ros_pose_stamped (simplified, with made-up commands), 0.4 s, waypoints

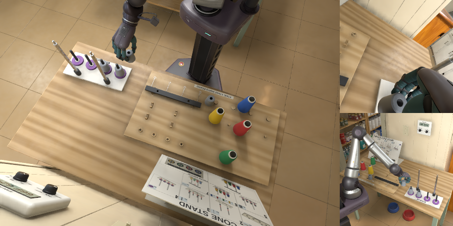R 469 -104 156, -1 1 -100, 100 9 -1, 32, tips 16 23 124, 21 70 125, 4 70 125, -12 64 122, -27 67 109. Base. Camera 764 361 871, -27 -20 -94, -65 76 2
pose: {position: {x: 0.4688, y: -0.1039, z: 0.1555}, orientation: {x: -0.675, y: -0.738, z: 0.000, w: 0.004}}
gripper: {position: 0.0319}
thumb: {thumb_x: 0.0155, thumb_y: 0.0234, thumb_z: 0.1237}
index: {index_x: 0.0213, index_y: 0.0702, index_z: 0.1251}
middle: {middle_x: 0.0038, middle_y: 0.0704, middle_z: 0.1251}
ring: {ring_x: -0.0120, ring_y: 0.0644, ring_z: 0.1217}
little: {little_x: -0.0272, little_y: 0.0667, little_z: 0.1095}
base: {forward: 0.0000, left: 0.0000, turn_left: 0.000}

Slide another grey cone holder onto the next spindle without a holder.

pose: {position: {x: 0.5560, y: -0.2489, z: 0.1611}, orientation: {x: -0.746, y: -0.666, z: 0.001, w: 0.002}}
gripper: {position: 0.0172}
thumb: {thumb_x: 0.0162, thumb_y: 0.0350, thumb_z: 0.1213}
index: {index_x: 0.0206, index_y: 0.0626, index_z: 0.1234}
middle: {middle_x: 0.0043, middle_y: 0.0649, middle_z: 0.1234}
ring: {ring_x: -0.0121, ring_y: 0.0644, ring_z: 0.1217}
little: {little_x: -0.0270, little_y: 0.0674, little_z: 0.1095}
base: {forward: -0.0001, left: 0.0001, turn_left: 0.000}
